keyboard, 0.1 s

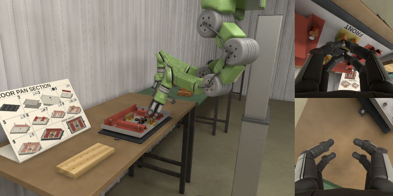R 99 383 1504, 0 100 0, -96 0 -27, 43, tips 19 -30 147, 18 30 147, -18 29 146, -18 -29 146. L 29 429 1185, -42 91 -2, 5 0 -100, 3, tips 18 8 146, 18 -11 146, -18 -4 146, -18 7 146. Base. Camera 1352, 1 27 96, 100 -2 0

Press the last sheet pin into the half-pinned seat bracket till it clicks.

R> x1 L> a1 f3 s1 x3
